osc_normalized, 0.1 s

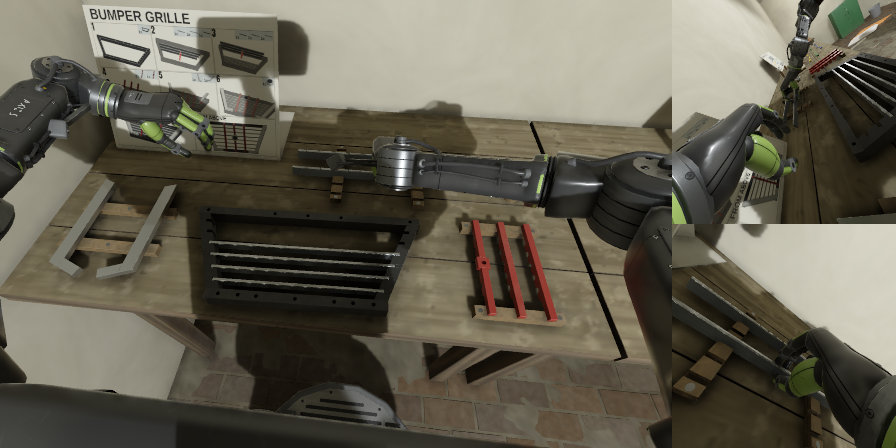R 605 -35 25, 23 0 -97, 97 1 23, 13, tips 15 32 124, 24 60 126, 6 60 125, -10 40 66, -21 39 59. L 546 339 118, 6 -42 -91, -15 89 -42, 39, tips 15 -20 124, 24 -74 125, 7 -74 125, -10 -40 66, -22 -39 59. Base. Head 6 55. Camera 94 10 545, 57 6 -82, 11 -99 0

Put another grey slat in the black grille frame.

[0.002, 0.000, -0.002, 0.000, 0.000, 0.000, 0.77, -0.003, 0.006, 0.001, 0.000, 0.000, 0.000, 0.000, 0.000, 0.000, 0.000, 0.000, 0.000, 0.000, 0.000, 0.000, 0.000, 0.000, 0.000, 0.000, 0.000, 0.000, 0.19, 0.000, 0.000, 0.000, 0.000, 0.000, 0.000, 0.000, 0.000, 0.000, 0.000, 0.000, 0.000, 0.000, 0.000, 0.000, 0.000, 0.000, 0.000, 0.000, 0.000]
